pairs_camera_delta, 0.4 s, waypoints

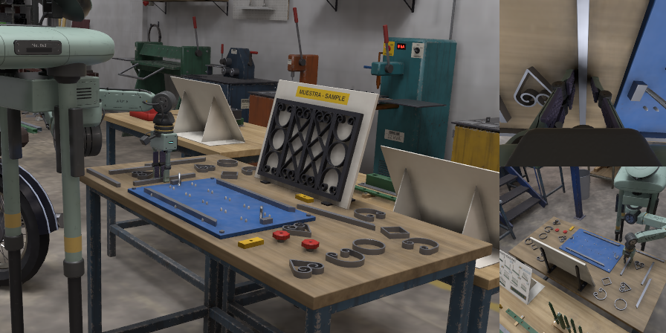R -289 31 2105, -5 98 21, 65 19 -73, 28. Base. Camera 1359, 4 -98 -22

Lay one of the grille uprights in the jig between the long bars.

position x=+0 y=+0 z=+0 grip=-28 | base forward=+0 left=+0 turn_left=+0.0
